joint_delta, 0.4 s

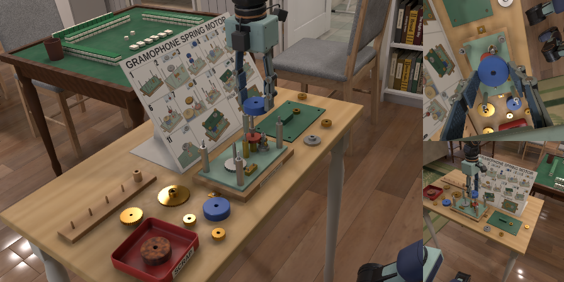R joints -30 25 -57 106 23 62 70, 457 -128 176, 0 -2 -100, -96 28 0, 57. Torso joints 279. Camera 189 698 611, 36 -77 -53, -92 -37 -10

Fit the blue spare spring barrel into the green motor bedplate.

R466550545484541476560493
